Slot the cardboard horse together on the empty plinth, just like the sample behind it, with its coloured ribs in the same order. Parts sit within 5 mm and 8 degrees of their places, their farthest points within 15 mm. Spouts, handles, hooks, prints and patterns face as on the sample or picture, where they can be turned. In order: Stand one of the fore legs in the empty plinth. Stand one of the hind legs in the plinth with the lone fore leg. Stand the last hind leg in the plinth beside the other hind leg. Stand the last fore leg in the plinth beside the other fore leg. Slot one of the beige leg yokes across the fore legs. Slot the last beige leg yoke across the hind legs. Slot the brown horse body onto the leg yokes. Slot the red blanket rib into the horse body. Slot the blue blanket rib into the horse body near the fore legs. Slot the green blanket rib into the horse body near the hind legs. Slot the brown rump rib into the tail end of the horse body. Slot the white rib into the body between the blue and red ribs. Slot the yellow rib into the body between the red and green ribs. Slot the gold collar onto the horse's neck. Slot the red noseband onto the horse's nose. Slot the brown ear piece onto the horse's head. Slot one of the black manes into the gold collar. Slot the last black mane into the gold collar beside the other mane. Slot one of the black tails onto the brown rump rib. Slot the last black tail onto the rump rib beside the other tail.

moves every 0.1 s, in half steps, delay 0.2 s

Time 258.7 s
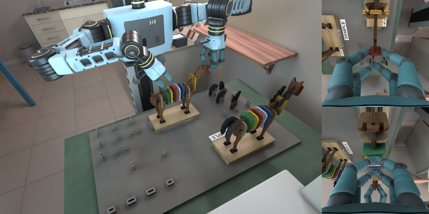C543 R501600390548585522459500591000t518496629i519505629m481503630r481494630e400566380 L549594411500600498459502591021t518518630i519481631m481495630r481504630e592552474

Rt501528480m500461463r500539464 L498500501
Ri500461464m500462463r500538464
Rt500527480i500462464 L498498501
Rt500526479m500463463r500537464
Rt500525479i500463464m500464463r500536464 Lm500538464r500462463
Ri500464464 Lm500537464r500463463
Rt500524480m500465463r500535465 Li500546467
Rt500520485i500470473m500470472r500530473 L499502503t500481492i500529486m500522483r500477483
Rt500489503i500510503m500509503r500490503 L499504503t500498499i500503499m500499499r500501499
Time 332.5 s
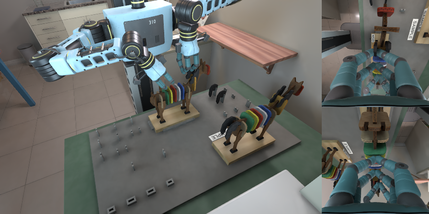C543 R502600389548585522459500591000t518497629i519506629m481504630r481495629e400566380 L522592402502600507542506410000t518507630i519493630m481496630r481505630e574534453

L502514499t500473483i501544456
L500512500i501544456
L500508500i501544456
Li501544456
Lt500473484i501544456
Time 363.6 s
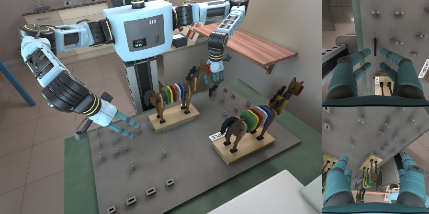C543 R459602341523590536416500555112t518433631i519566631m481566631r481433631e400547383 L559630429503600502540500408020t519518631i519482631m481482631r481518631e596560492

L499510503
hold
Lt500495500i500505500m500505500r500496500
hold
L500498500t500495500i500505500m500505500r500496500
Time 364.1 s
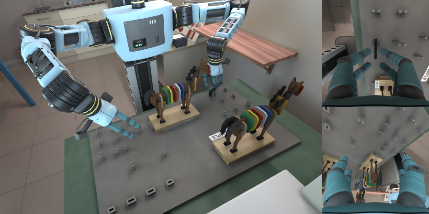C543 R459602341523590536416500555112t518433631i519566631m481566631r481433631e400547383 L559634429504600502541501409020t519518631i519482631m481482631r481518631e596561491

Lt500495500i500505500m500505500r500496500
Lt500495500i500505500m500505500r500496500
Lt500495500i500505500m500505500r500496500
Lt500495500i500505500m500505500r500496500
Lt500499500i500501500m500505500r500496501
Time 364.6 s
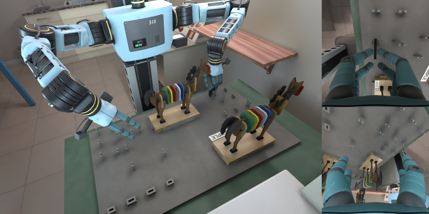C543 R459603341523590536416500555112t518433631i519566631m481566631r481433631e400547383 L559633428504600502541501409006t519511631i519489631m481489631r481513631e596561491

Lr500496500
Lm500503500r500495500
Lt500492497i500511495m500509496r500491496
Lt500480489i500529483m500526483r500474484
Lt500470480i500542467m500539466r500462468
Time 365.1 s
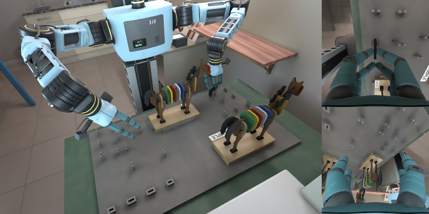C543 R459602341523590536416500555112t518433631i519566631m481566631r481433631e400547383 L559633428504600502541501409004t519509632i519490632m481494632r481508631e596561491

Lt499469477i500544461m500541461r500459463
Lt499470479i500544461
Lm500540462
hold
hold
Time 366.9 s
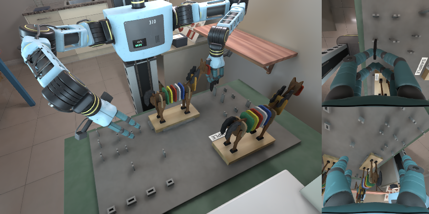C543 R459602341523590536416500555112t518433631i519566631m481566631r481433631e400547383 L559621428504600502541500409000t518506630i519491631m481496630r481505630e596557493

L470380499t501471480i499544460e491454480
L453382499e487444467
L425394496501502502500e481438449
L399412494e473432431
L373432488501504502500e462430412
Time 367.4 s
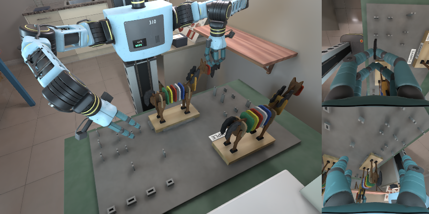C543 R459603341523590536416500555112t518433631i519566631m481566631r481433631e400547383 L556599428504600502541500409000t519506630i519492631m481496630r481505630e594550492

L360448479503504501500e450428396
L353458469503504503500e437430386
L353462459501504504500e423436384
L356464447501504504500e411442386
L361464437499504504500
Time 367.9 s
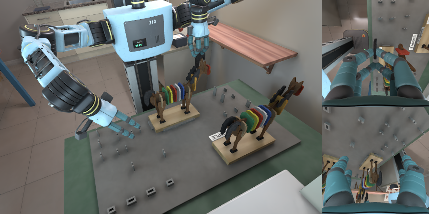C543 R459602341523590536416500555112t518433631i519566631m481566631r481433631e400547383 L534585425504600502539501408000t519506630i519492631m481496630r481505630e587536476

L365464425499504504500
L371464417500504506500
L378464406
L386464399499504504500
L395466390499504504500
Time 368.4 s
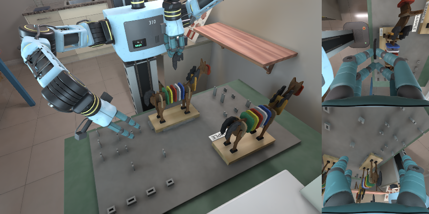C543 R459603341523590536416500555112t518433631i519566631m481566631r481433631e400547383 L507578412503600503536502407000t519506630i519492631m481496630r481505630e568527454

L406470384
L419490384
L430514391497502503500
L448546414497502503500
L465570440
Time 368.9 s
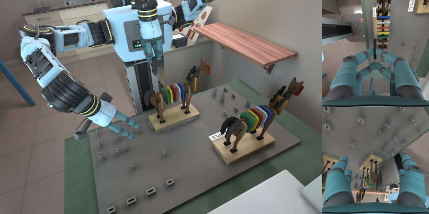C543 R459603341523590536416500555112t518433631i519566631m481566631r481433631e400547383 L488571390501600505534504406000t519506630i519492631m481496630r481506630e543527439

L480576467
L492566484t499472481i500544459
L497544497
hold
hold
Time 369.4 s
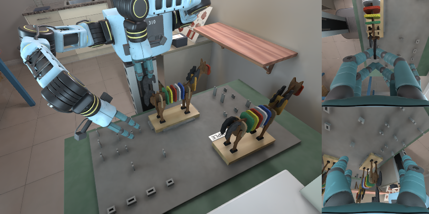C543 R459603341523590536416500555112t518433631i519566631m481566631r481433631e400547383 L481582377500600505533504406000t519506630i519492631m481496630r481505630e532535432

hold
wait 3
L501500504
L504500505
hold
hold
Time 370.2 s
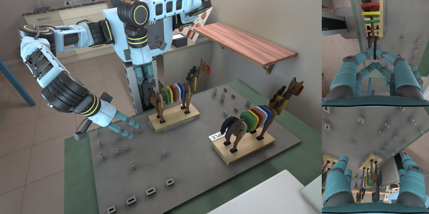C543 R459603341523590536416500555112t518433631i519566631m481566631r481433631e400547383 L480585377500600504533504406000t519506630i519492631m481496630r481505630e533536432

hold
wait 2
L501504504
L499508504501502502500
L499512504
L501514502
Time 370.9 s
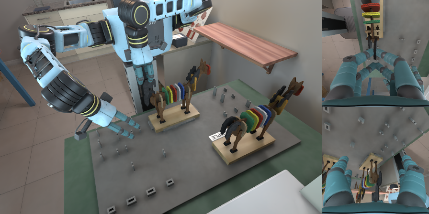C543 R459603341523590536416500555112t518433631i519566631m481566631r481433631e400547383 L481585377500600504533504406000t519506630i519492631m481496630r481505630e533536432

L501514502
L501514504
L501514504
L501514504
L501514504
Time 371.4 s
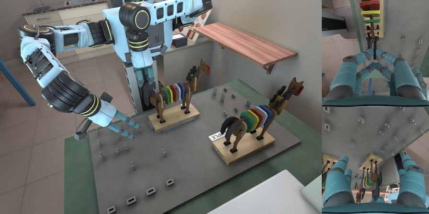C543 R459603341523590536416500555112t518433631i519566631m481566631r481433631e400547383 L480588377499600504532504406000t519506630i519492631m481496630r481505630e534537431

L501512504
L501512504i499544458
L501512504
L501514504
L501514504
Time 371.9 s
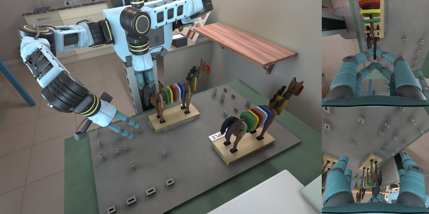C543 R459603341523590536416500555112t518433631i519566631m481566631r481433631e400547383 L480591378499600504532504405000t519506630i519492631m481496630r481505630e534538431

L503514503
L503514503
L501514504
L501514502
L501514502
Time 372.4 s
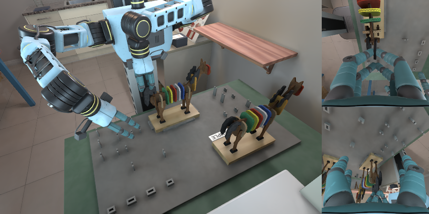C543 R459603341523590536416500555112t518433631i519566631m481566631r481433631e400547383 L480594378499600504532504405000t519506630i519492631m481496630r481505630e535539431

L501514504
L501512504
L501512504
L501512504
L501514504
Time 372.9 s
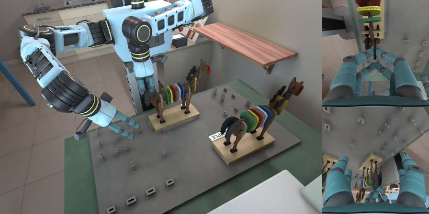C543 R459603341523590536416500555112t518433631i519566631m481566631r481433631e400547383 L480597378499600504532504406000t519506630i519492631m481496630r481505630e535540430

L501514504
L501516502
L501516502
L501516504
hold
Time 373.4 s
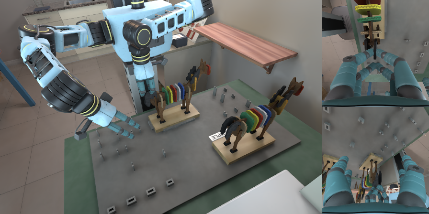C543 R459603341523590536416500555112t518433631i519566631m481566631r481433631e400547383 L480599378499600504532504405000t519506630i519492631m481496630r481505630e535541430

hold
hold
hold
Lt500477486i499539469m500535472r500466473
Lt500491496i499517491m500515492r500485492
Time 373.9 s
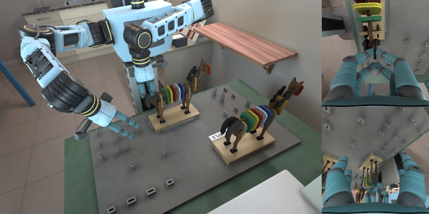C543 R459603341523590536416500555112t518433631i519566631m481566631r481433631e400547383 L480602378499600504532504405000t519506630i519492631m481496630r481505630e536542430

Lt500501500i500499500m500499500r500501500
Lt500503500i500497500m500497500r500503500
Lt500504500i500495500m500495500r500505500
Lt500507500i500494500m500492500r500506500
Lt500507500i500494499
Lt500504501i500496500m500494501r500504501
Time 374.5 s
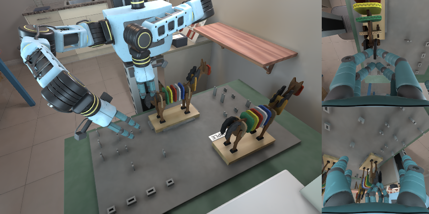C543 R459603341523590536416500555112t518433631i519566631m481566631r481433631e400547383 L480602378499600504532504405005t519510630i519489631m481493631r481509630e536542430

Li500498500m500497500
Lm500498500
Li500500501r500501500
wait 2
L501486502
L501474504498498501500
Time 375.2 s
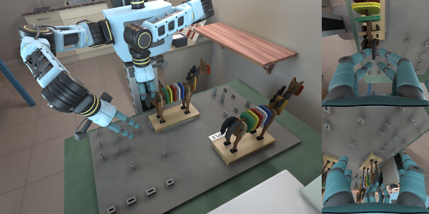C543 R459603341523590536416500555112t518433631i519566631m481566631r481433631e400547383 L480602378499600504532504405015t519515631i519484631m481485631r481515631e536542430

L502468506496492499500i500501500
L503472509493486498500
L503482509
hold
hold
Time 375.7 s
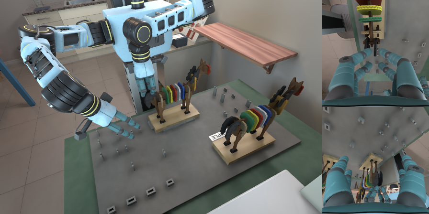C543 R459603341523590536416500555112t518433631i519566631m481566631r481433631e400547383 L480597378499600502537502407014t519515631i519485632m481485631r481515631e536540430

Lt500494500i500506500m500505500r500495500
hold
Lt500494500i500506500m500505500r500495500
Lt500494500i500506500m500505500r500495500
Lt500494500i500506500m500505500r500495500
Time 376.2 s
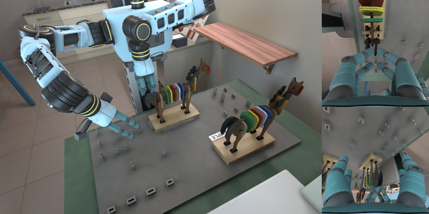C543 R459603341523590536416500555112t518433631i519566631m481566631r481433631e400547383 L481597378499600501538501408005t519511631i519489632m481489631r481511631e537539431

Lm500505500r500495500
Lt500495498i500507497m500505498r500495498
Lt500495498i500508497m500506498r500494498
Li500507497m500505498r500495498
Lt500495498i500508497m500506498r500495498
Lm500505498
Lt500496498i500507497
L501500504i500506497
L501504504t500497498
L501508504
L501512502
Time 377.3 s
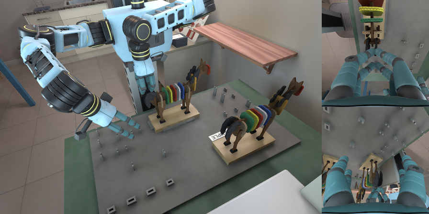C543 R459603341523590536416500555112t518433631i519566631m481566631r481433631e400547383 L481597378499600501538501408000t519506632i519493632m481494631r481506631e537539431

L503512501
L504512499500498500500
L504514499t500490495i500516492m500514493r500485493
L505514496497498499500t500492497i500512494m500511495r500489495
L505512496t500494497i500510495m500508496r500492496
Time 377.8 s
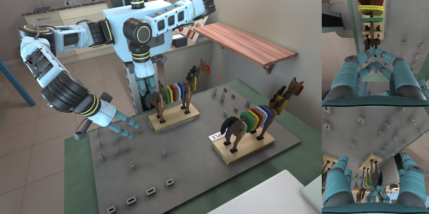C543 R459603341523590536416500555112t518433631i519566631m481566631r481433631e400547383 L481599378499600501538501408000t519506631i519494632m481494631r481506631e537540431

hold
hold
L501504502t500493498i500511496
hold
hold
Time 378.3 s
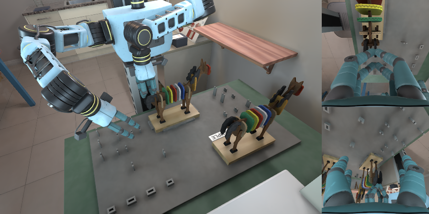C543 R459603341523590536416500555112t518433631i519566631m481566631r481433631e400547383 L481600377500600500539500408000t519505630i519494631m481494631r481506631e536540430

hold
L503488503
L506470506
L522446516499498503500
L541426528t500494497i500511495e542458526
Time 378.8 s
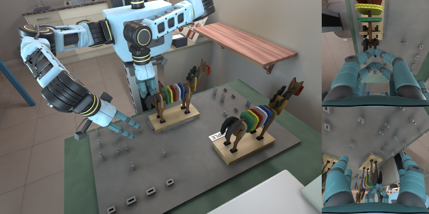C543 R459603341523590536416500555112t518433631i519566631m481566631r481433631e400547383 L481600377500600500539500408000t519505631i519493632m481494631r481506631e536540430

L568422545499498504500t500503499i500501498m500499499r500501499e575452540
L591426558498498507500t500520501i500482500m500481501r500519501
L610440569498498507500t500529500i500470499m500470500r500530500
L620450574498498507500t500528500i500470500m500471501r500529501
L623460577498498507500i500480499m500481499r500520499
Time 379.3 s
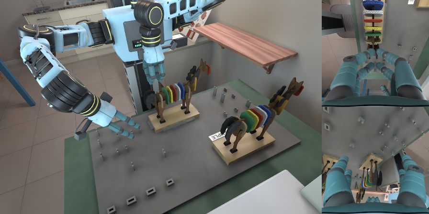C543 R459603341524590536416500555112t518433631i519566631m481566631r481433631e400547383 L491587383497600499540500408011t519515632i519488632m481487631r481513631e546533436

L623464579498496507500
L624466581498496507500
L624466581
L624466581500498506500m500499500
L623468579498498507500
